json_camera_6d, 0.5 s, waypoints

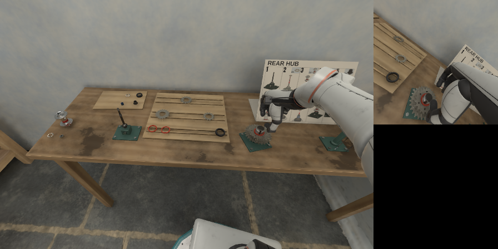R 321 -12 669, 0 67 74, 7 -74 67, 27, tips 23 33 155, 23 100 157, 9 62 106, -14 57 93, -30 55 85. Base. Camera 604, 0 -69 -72
{"arm": {"position": [0.321, -0.012, 0.669], "rotation": [-0.998, -0.054, 0.045, 0.070, -0.737, 0.673], "gripper": 0.027, "thumb": [0.023, 0.033, 0.155], "index": [0.023, 0.100, 0.157], "middle": [0.009, 0.062, 0.106], "ring": [-0.014, 0.057, 0.093], "little": [-0.030, 0.055, 0.085]}, "base": [0.000, 0.000, 0.000]}

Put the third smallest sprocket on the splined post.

{"arm": {"position": [0.321, -0.012, 0.670], "rotation": [-0.998, -0.053, 0.045, 0.070, -0.736, 0.674], "gripper": 0.098, "thumb": [0.024, -0.005, 0.178], "index": [0.027, 0.144, 0.178], "middle": [0.007, 0.114, 0.176], "ring": [-0.014, 0.058, 0.093], "little": [-0.029, 0.055, 0.084]}, "base": [0.000, 0.000, 0.000]}
